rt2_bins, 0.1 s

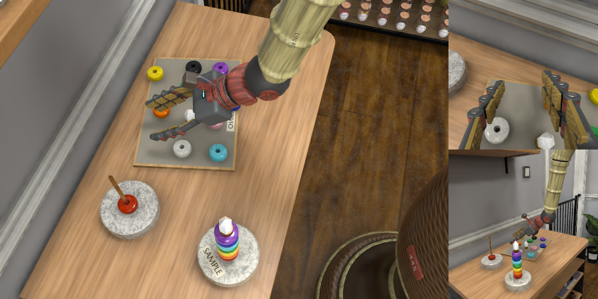R 662 -341 90, 79 -15 -59, -4 -98 19, 59. Camera 538 169 830, -1 -50 -87, -100 9 -4

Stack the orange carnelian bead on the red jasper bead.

0 127 116 124 128 129 120 141
